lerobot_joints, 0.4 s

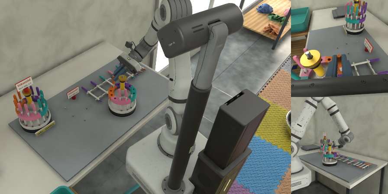R joints 22 23 125 57 78 -149, 450 43 172, -1 88 -47, 100 1 0, 9. Torso joints 402. Base. Camera -361 610 1033, 51 -49 -70, -64 -76 6
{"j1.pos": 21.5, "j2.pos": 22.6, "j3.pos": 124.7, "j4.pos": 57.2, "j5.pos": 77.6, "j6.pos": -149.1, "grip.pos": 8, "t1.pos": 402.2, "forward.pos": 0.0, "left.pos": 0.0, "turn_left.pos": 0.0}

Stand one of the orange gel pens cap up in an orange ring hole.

{"j1.pos": 21.5, "j2.pos": 22.6, "j3.pos": 124.7, "j4.pos": 57.2, "j5.pos": 77.6, "j6.pos": -149.1, "grip.pos": 22, "t1.pos": 402.2, "forward.pos": 0.1, "left.pos": 0.0, "turn_left.pos": 0.0}
